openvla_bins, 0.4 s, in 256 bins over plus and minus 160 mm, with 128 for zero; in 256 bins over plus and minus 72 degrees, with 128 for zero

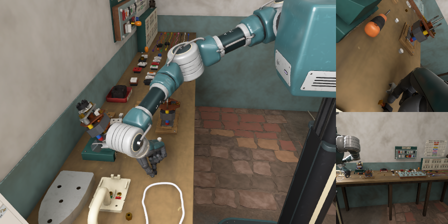R -47 180 793, 25 85 45, 19 -50 84, 5, tips 15 33 125, 15 61 125, 6 43 74, -10 40 66, -21 39 59. Base. Camera 1375, 0 -86 -51

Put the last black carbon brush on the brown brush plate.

128 129 129 128 128 128 14 128 127 127 128 128 128 128 128 128 128 128 128 128 128 128 128 128 128
